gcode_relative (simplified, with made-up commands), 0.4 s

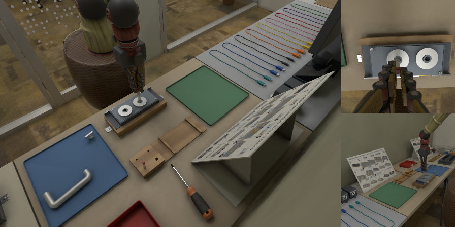R 386 -149 953, -2 0 -100, -21 -98 0, 7. Base. Camera 826 -517 1479, -39 50 -77, 80 60 -1

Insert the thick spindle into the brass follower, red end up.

G91 G1 X0.2 Y0.4 Z-6.5 A0.0 B0.0 C0.0 S0.4
